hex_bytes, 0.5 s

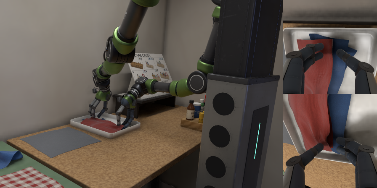R -73 387 1202, -24 93 -27, 59 36 72, 28, tips 0 -23 145, 12 22 146, -12 22 146. L -225 384 1323, -31 95 -8, 60 26 75, 28, tips 0 23 146, 12 -22 147, -12 -22 146. Base. Camera 1226, 1 19 98, 100 -6 0

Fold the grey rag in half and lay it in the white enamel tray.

7FE7336B1680823801C8A8008008008008008008008008008177436B871080A7E6C70800800800800800800800800800800800800
